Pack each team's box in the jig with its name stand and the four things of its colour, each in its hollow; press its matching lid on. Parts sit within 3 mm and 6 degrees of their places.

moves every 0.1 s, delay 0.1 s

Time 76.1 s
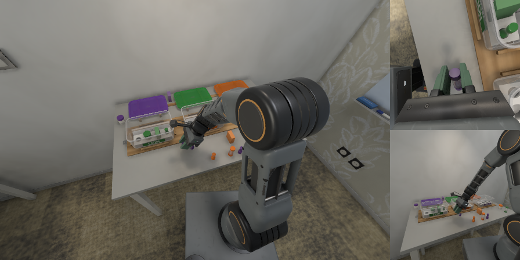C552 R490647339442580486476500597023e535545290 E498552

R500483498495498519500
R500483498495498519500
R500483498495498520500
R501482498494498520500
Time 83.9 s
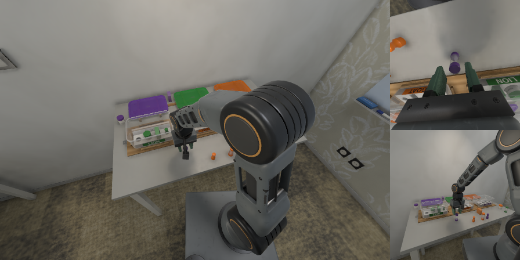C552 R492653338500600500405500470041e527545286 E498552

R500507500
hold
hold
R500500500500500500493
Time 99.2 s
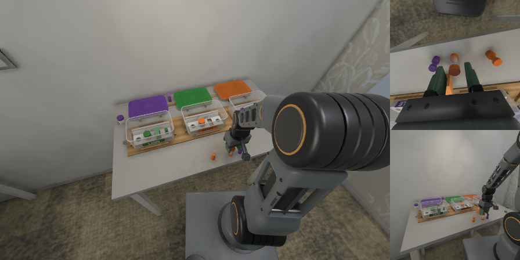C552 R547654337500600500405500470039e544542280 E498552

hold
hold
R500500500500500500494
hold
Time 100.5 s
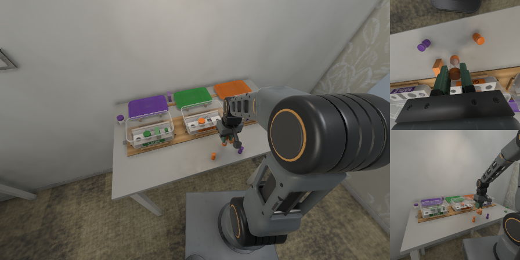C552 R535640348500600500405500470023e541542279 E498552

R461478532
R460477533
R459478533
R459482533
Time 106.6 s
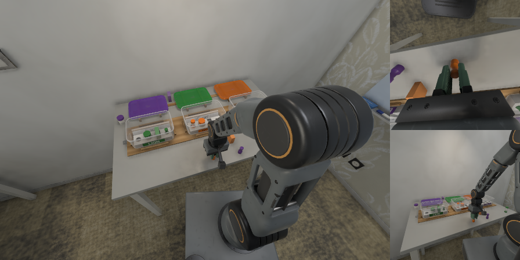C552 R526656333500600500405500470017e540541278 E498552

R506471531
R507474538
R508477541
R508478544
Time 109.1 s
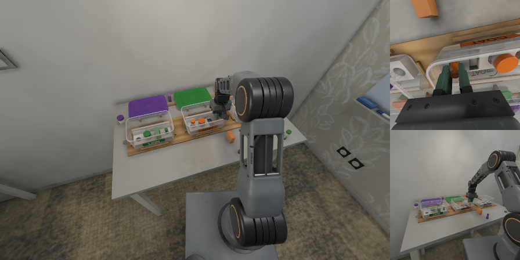C552 R535652386500600500405500470017e540559314 E498552

R500502500
hold
hold
R500500500500500500510
R500500500500500500508
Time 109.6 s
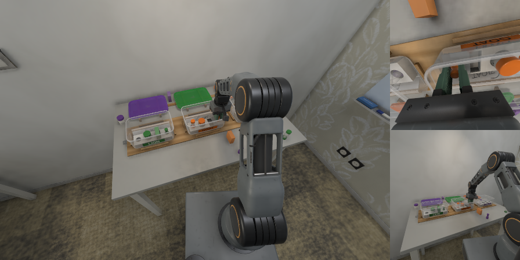C552 R535653386500600500405500470017e540559314 E498552

hold
hold
R500494500
R500482500
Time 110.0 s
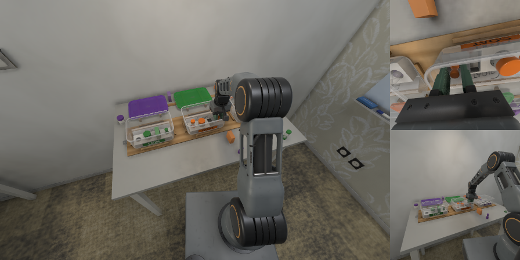C552 R535653386500600500405500470025e540559314 E498552

R503470494500500500511
R508464485
R515472474500501500500
R520491464
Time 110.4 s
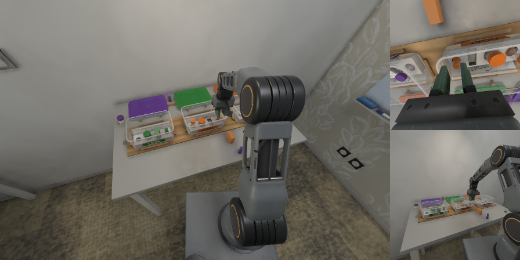C552 R538640381500600500405500470025e541552305 E498552

R523510459500501500500
R523519458
R520519464500501500500
R515515472
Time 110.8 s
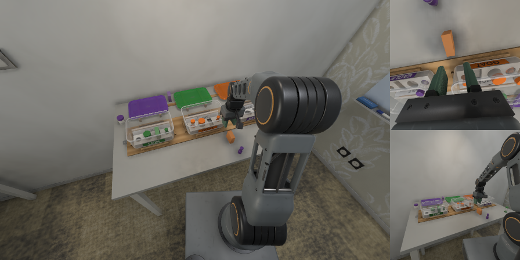C552 R547646364500600500404500471036e545547295 E498552

R510510483
R505505492
R501501498
hold
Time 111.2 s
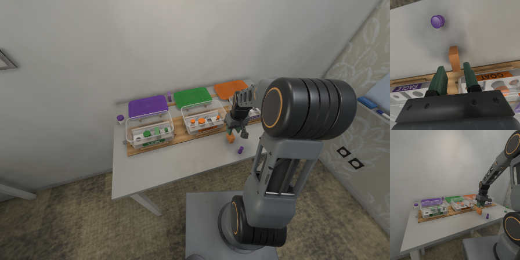C552 R550648359500600500404500472036e545546293 E498552

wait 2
R500511500
R500521500
R500524500
R500519500500501500487
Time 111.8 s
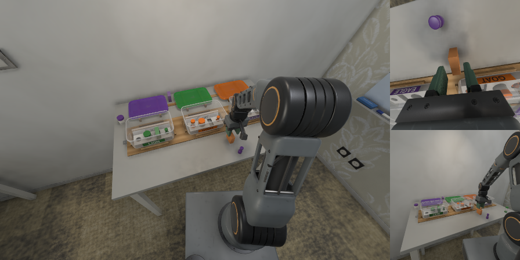C552 R550655359500600500404500472036e546548297 E498552

R500512500
R500507500
hold
hold
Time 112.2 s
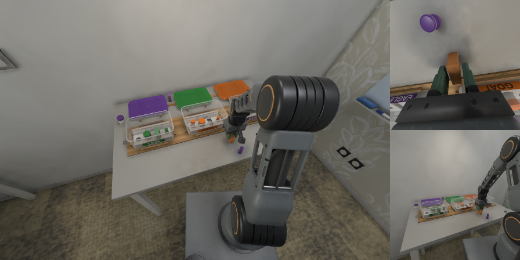C552 R550659359500600500404500472023e546549299 E498552

hold
R500500500500499500494
hold
R500500500500500500496
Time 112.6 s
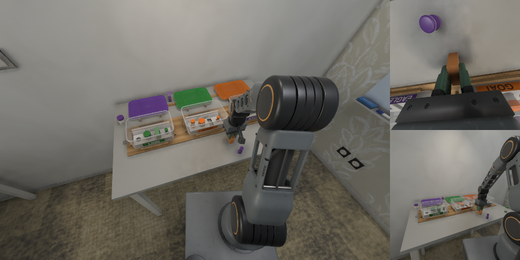C552 R550659359500600500404500472019e546549299 E498552

hold
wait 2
R500487500
R499472501
R494458505
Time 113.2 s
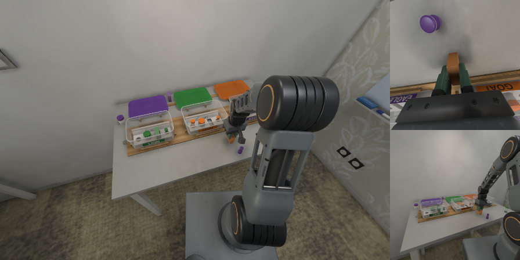C552 R550655359500600500404500472019e545547295 E498552

R488453511
R481453518
R476458523
R470465529500499500500
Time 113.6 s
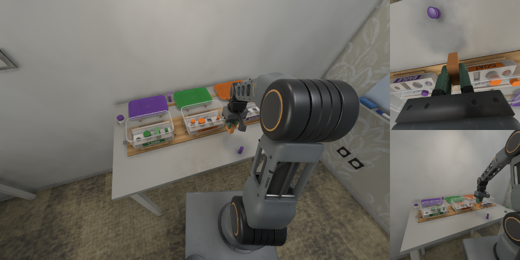C552 R544636365500600500404500472019e543545291 E498552

R466473532
R463486534500499500500
R465501532500499500500
R475524523
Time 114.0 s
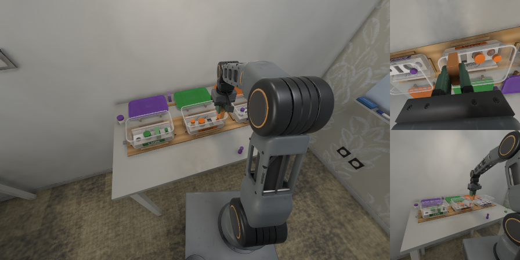C552 R530627378501600500404500471019e538550300 E498552

R486541513
R495543505
R499533501
R501518499
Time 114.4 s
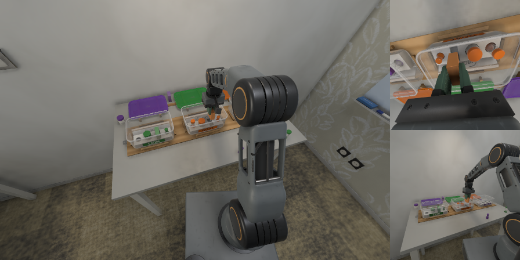C552 R524642383500600500404500470019e536555308 E498552

hold
hold
hold
R500507500
R500514500
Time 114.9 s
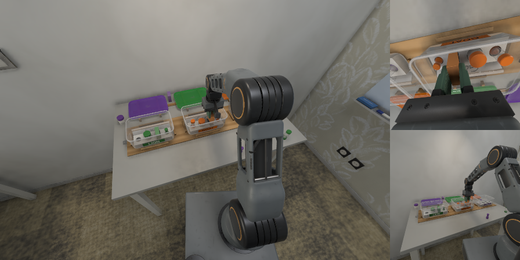C552 R525645383500600500404500470019e536555309 E498552

R500516500
R500513501
R500512500
R500511500
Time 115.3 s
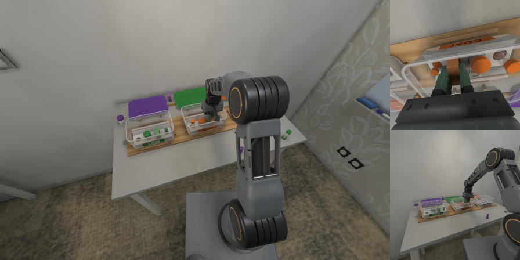C552 R525651383500600500404500470019e535557311 E498552

R500506500
hold
hold
R500501500500500500510
R500501500500500500508
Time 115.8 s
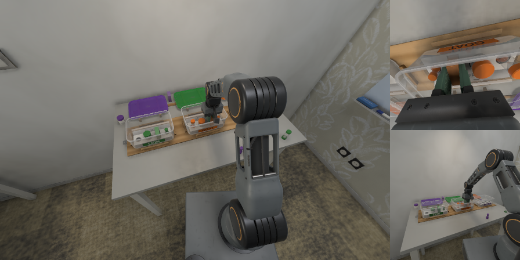C552 R525653383500600500404500470019e535558312 E498552

hold
hold
hold
hold
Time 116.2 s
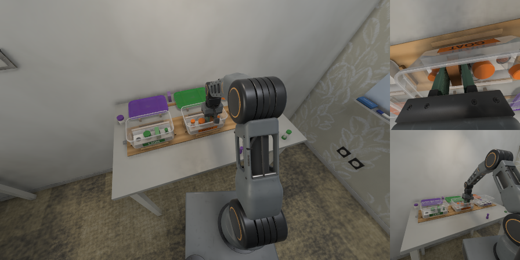C552 R525654383500600500404500470027e535558312 E498552

R500492500
R500478500
R502463497500500500506
R507452492
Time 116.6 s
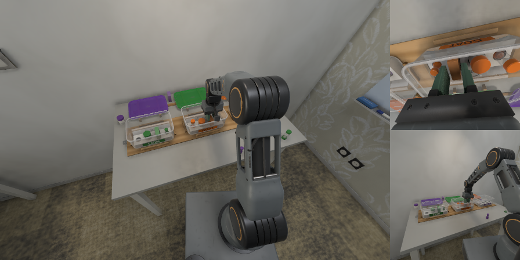C552 R525645383500600500404500470027e536555308 E498552

R515458482
R526476469
R533497460
R536511457
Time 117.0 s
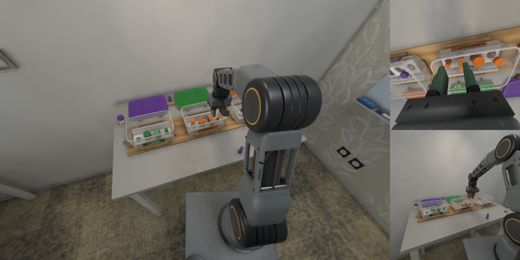C552 R534634371500600501404500470033e540547295 E498552

R535518457
R535520457
R535520457499499500500
R535520458
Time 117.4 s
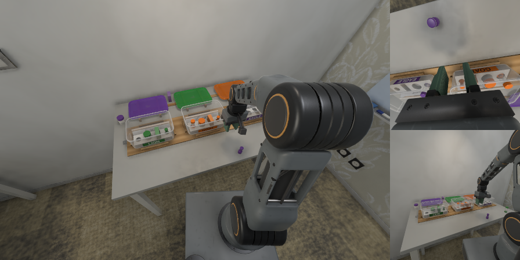C552 R549642354500600500405500470033e545543284 E498552

R531518462
R525514469
R516509480
R507505492
